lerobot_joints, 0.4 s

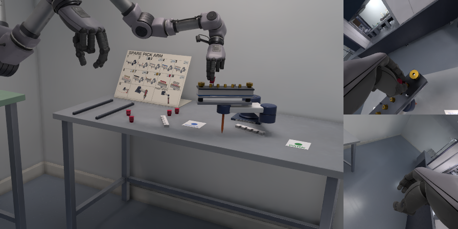R joints 13 16 128 15 -102 11, 480 -320 408, 1 0 -100, 100 -1 1, 32, tips 15 23 124, 23 71 125, 5 71 125, -11 40 66, -27 37 59. L joints 26 33 73 66 -93 -74, 517 424 257, 0 0 -100, -35 94 0, 11, tips 15 -32 124, 21 -53 124, 5 -62 125, -12 -43 56, -28 -40 51. Torso joints 634. Base. Camera 1105 -1107 564, -43 86 -28, 89 45 3
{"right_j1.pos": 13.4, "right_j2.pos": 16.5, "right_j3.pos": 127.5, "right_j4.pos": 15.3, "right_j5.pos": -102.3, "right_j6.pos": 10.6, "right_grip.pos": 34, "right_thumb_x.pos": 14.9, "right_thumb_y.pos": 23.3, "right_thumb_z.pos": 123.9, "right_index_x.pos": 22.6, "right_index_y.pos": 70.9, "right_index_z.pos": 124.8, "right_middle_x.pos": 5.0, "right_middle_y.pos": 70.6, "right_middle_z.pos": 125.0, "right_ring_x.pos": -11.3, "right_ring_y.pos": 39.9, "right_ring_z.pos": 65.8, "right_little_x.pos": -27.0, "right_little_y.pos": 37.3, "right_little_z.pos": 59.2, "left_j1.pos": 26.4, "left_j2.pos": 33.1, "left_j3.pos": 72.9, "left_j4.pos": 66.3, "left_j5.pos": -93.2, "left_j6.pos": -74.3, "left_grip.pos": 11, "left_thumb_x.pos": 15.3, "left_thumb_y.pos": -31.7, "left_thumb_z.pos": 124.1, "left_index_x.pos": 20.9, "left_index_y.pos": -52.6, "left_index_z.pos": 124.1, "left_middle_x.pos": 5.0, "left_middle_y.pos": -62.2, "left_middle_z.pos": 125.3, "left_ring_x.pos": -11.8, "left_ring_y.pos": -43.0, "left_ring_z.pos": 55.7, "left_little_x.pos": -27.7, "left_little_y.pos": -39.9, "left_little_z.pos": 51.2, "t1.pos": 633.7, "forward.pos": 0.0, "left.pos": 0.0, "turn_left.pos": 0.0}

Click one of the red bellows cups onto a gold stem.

{"right_j1.pos": 13.3, "right_j2.pos": 16.6, "right_j3.pos": 127.6, "right_j4.pos": 15.4, "right_j5.pos": -102.3, "right_j6.pos": 10.7, "right_grip.pos": 34, "right_thumb_x.pos": 14.9, "right_thumb_y.pos": 22.8, "right_thumb_z.pos": 123.9, "right_index_x.pos": 22.8, "right_index_y.pos": 70.1, "right_index_z.pos": 124.8, "right_middle_x.pos": 5.0, "right_middle_y.pos": 70.8, "right_middle_z.pos": 125.0, "right_ring_x.pos": -11.5, "right_ring_y.pos": 40.5, "right_ring_z.pos": 65.2, "right_little_x.pos": -27.1, "right_little_y.pos": 37.5, "right_little_z.pos": 59.1, "left_j1.pos": 26.3, "left_j2.pos": 32.5, "left_j3.pos": 71.6, "left_j4.pos": 65.7, "left_j5.pos": -92.5, "left_j6.pos": -75.4, "left_grip.pos": 0, "left_thumb_x.pos": 15.3, "left_thumb_y.pos": -50.7, "left_thumb_z.pos": 117.6, "left_index_x.pos": 20.9, "left_index_y.pos": -47.6, "left_index_z.pos": 123.1, "left_middle_x.pos": 5.0, "left_middle_y.pos": -47.2, "left_middle_z.pos": 119.3, "left_ring_x.pos": -11.6, "left_ring_y.pos": -42.6, "left_ring_z.pos": 55.9, "left_little_x.pos": -27.5, "left_little_y.pos": -40.0, "left_little_z.pos": 51.1, "t1.pos": 633.6, "forward.pos": 0.0, "left.pos": 0.0, "turn_left.pos": 0.0}
